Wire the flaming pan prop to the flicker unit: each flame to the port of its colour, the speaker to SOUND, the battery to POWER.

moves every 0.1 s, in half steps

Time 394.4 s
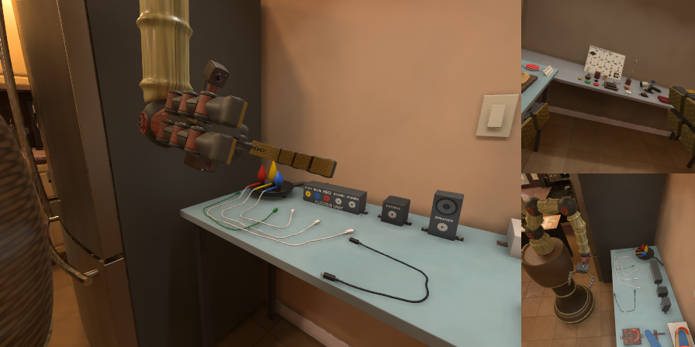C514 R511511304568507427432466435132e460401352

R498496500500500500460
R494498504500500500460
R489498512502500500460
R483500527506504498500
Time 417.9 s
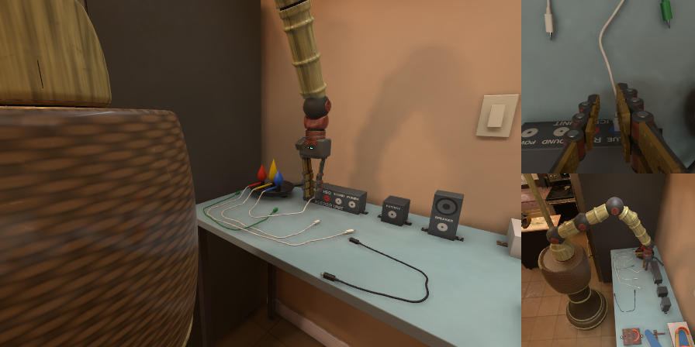C514 R547566446501600500426500568021e506409402

R488498407500508502500
R488498405500508500500
R488502411498508500500
R489504425498506500500
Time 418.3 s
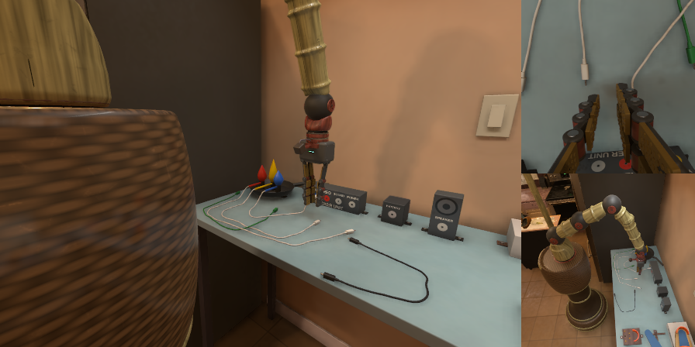C514 R544566427500600500430500572021e509403395

R491506442
R492506454500502500500
R493506468
R495504480
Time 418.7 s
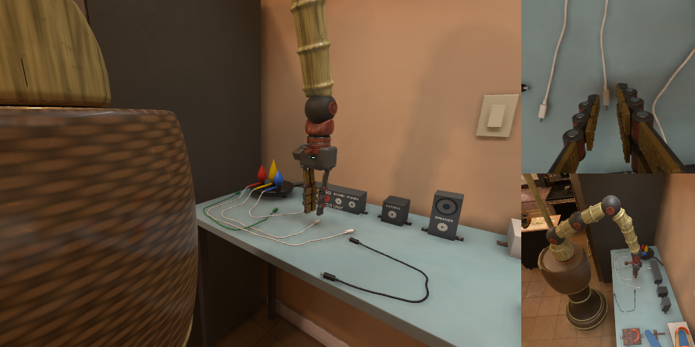C514 R542568417500600501432500573021e511402391

R496500490
hold
hold
hold
hold
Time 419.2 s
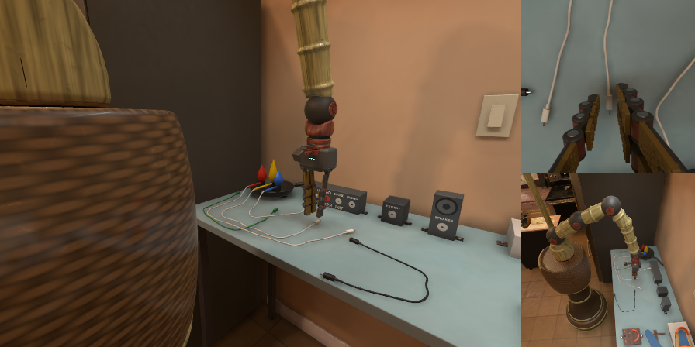C514 R542569416500600500432500573021e512402390

hold
hold
R496496500
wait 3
R498506498
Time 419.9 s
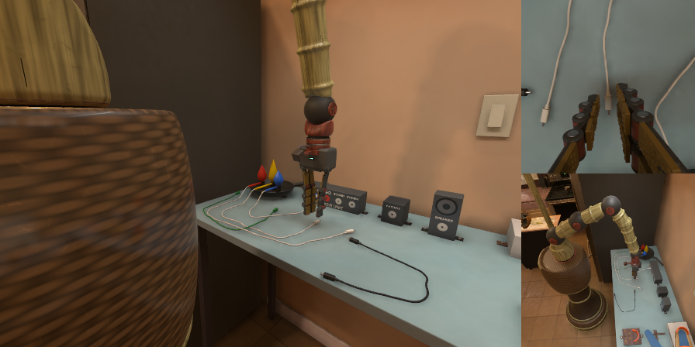C514 R542569416500600500432500573021e512402390

R498516498
R498528500
R498532500
R498526498
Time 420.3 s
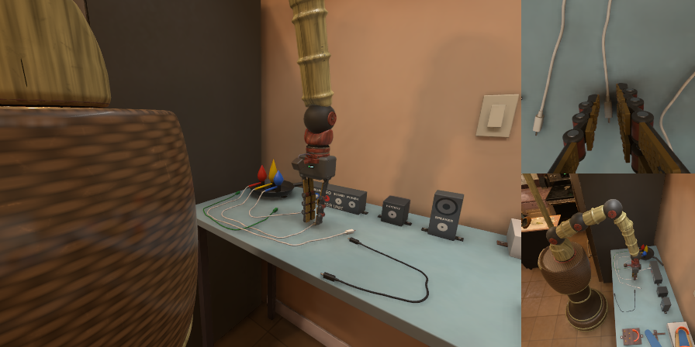C514 R542575416500600500432500573021e513407392

R498516498
hold
hold
hold
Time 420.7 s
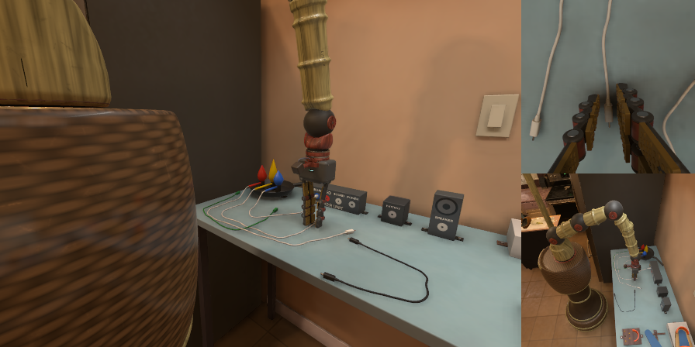C514 R542577416500600500432500573021e514409393

hold
R498498500500498500479
hold
R498496500500500500500
hold
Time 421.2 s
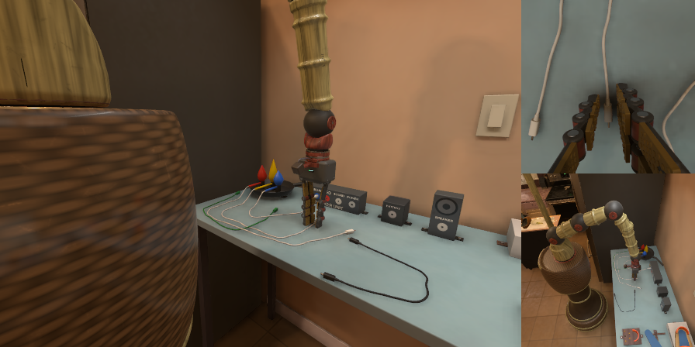C514 R542577416500600500431500573021e514409393

hold
hold
hold
hold
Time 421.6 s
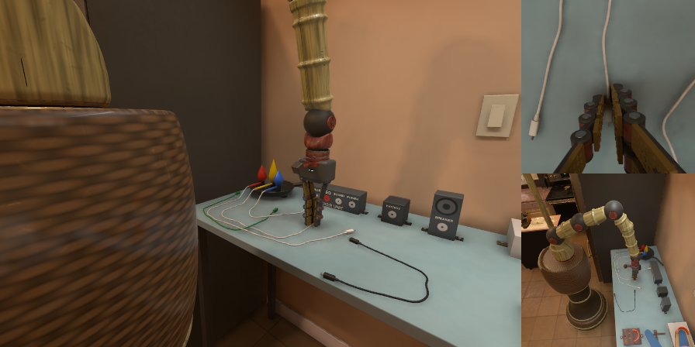C514 R542577416500600500431500573009e514409393

hold
hold
R498486502
R498474506
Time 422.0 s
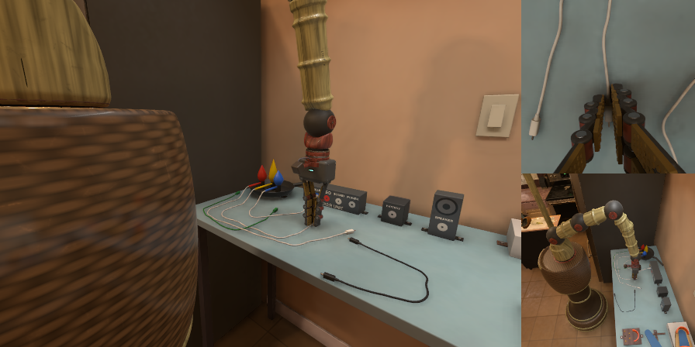C514 R542576416500600500431500573009e514408393

R495458518
R490450534500498500500
R487456563500496500500
R482470587500494500500
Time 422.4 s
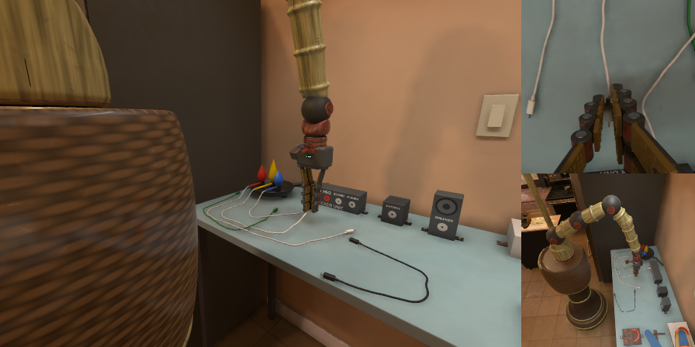C514 R541567424500600500430500572009e509402394

R477486601500492500500
R477494605500492500500
R482498597500492500500
R488502586502494500500
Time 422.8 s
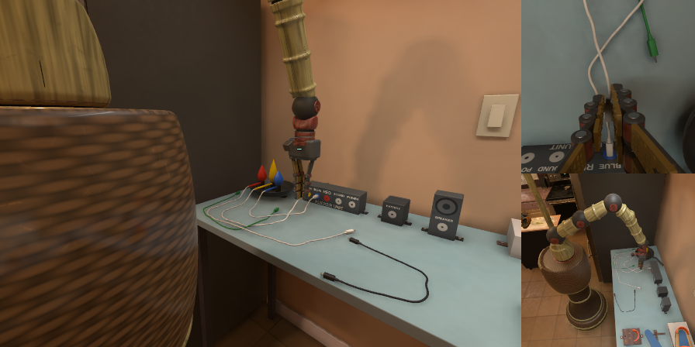C514 R537566446500600499426501568009e501407404

R499508566502496500500
R508512548
R511512531
R509510516
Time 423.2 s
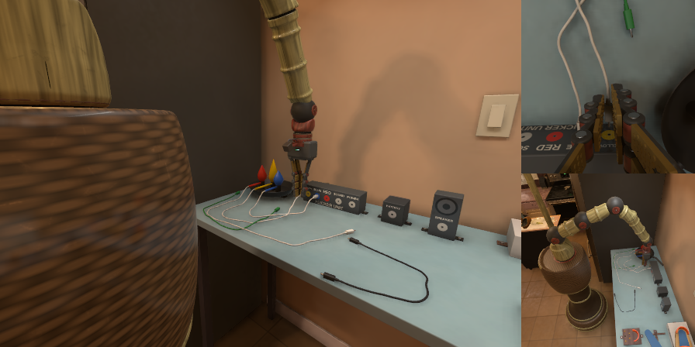C514 R538569457500600499425501566009e500414409

R506504504
R504498500
hold
hold
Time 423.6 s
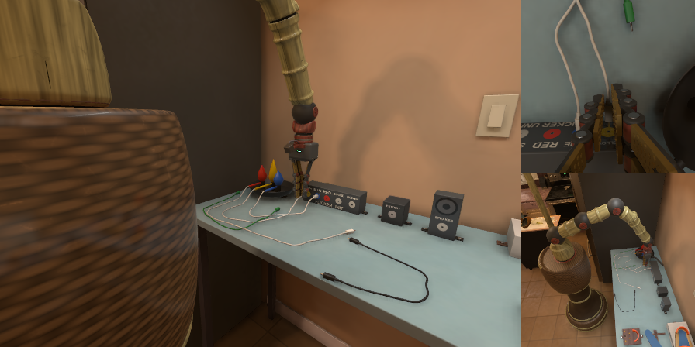C514 R539570458500600500425500566009e500416409

hold
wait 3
R500496496
hold
hold
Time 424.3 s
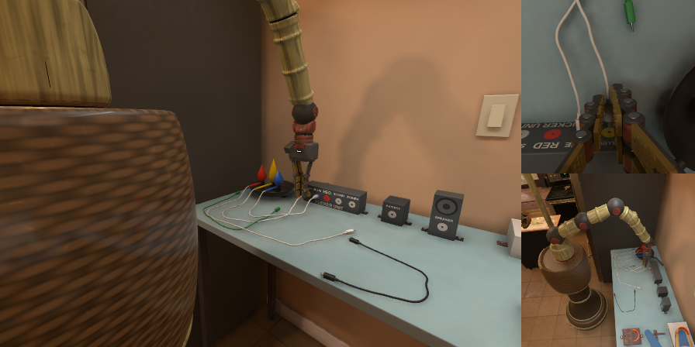C514 R539570458500600500425500566009e501416409

hold
R502498502
R504498504502498500500
R506498504
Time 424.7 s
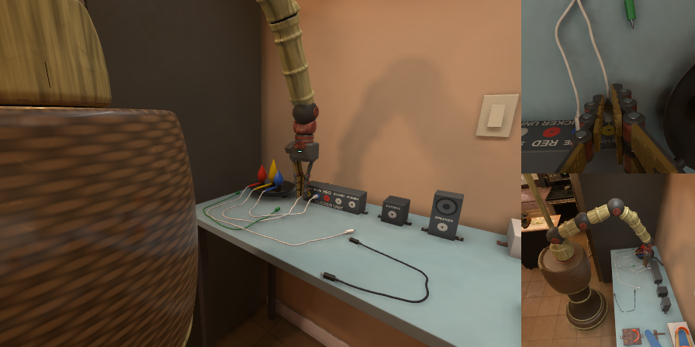C514 R540570459500600500425500566009e501416409

R504496502
R504496502
R506496504
R508496508
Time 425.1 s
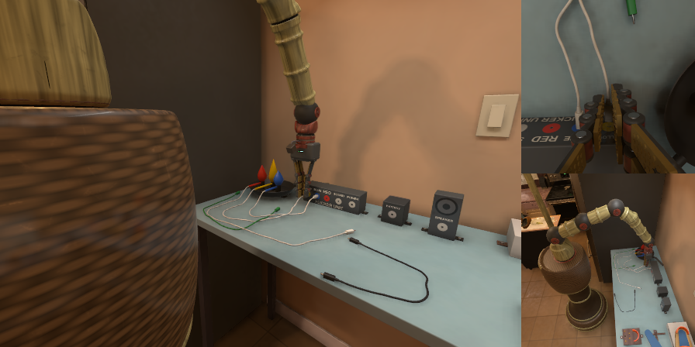C514 R541570460500600500425500566009e501417409

R510496510
R513494515502500496500
R517492519504500494500
R519490521506500494500
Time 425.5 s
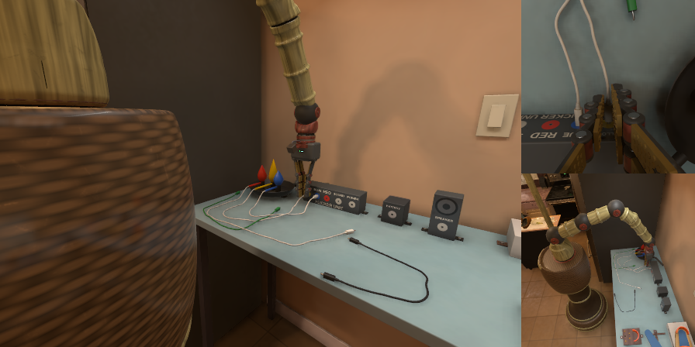C514 R542570461500600499425501566009e501419410

R523488525508500494500
R523488525
hold
R513490513506500496500
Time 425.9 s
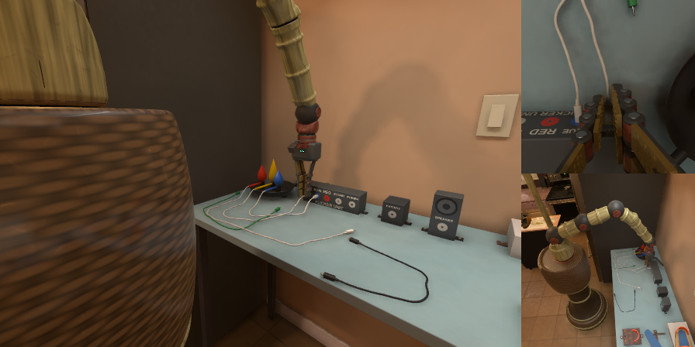C514 R542570461500600500425500566009e502420410

R506492506504500496500
R500494500502500498500
R496496494500500500500
hold
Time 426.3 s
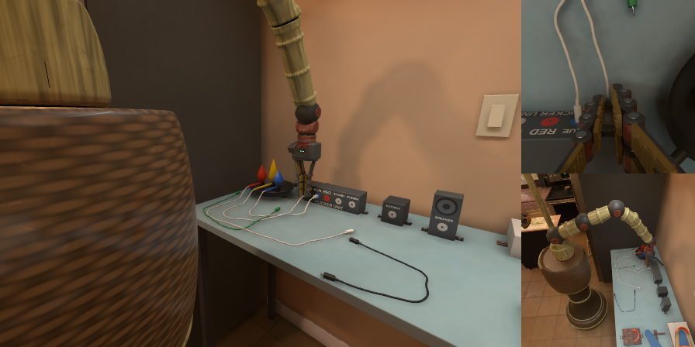C514 R542570461500600500424500566009e501419410

R496496494
hold
hold
R496496494500500500512
hold
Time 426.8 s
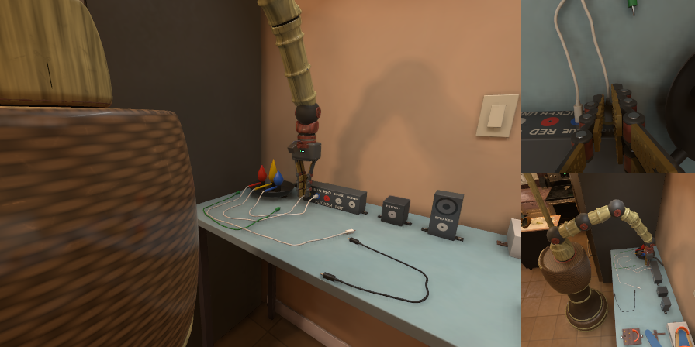C514 R542570461500600500424500566009e501418410

hold
hold
hold
hold
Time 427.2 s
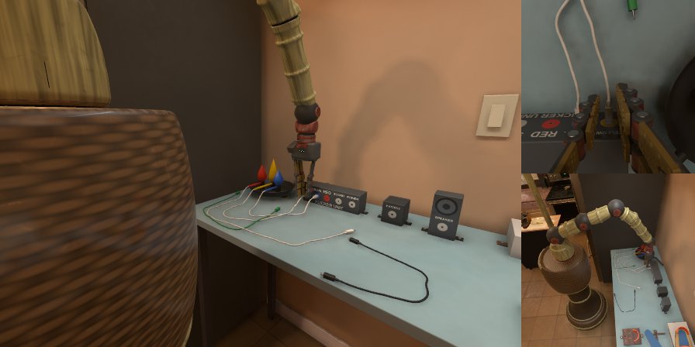C514 R542570461500600500424500566021e501418409

hold
hold
hold
R496488494
